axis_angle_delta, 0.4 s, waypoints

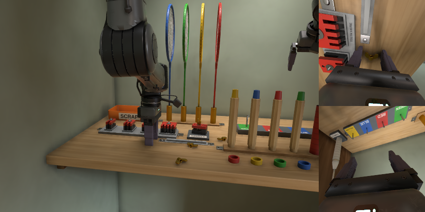R 460 -256 268, 57 -8 -82, 16 99 2, 94. L 345 256 13, 0 0 -100, -100 5 0, 53. Base. Camera -450 80 318, 96 18 -22, 19 -98 1

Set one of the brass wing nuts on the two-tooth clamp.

right position: 0.0 0.0 0.0
left position: 0.0 0.0 -0.1; rotation: 0.95 0.30 0.03 0.3; gripper: 1.3
base: 0.0 0.0 0.0
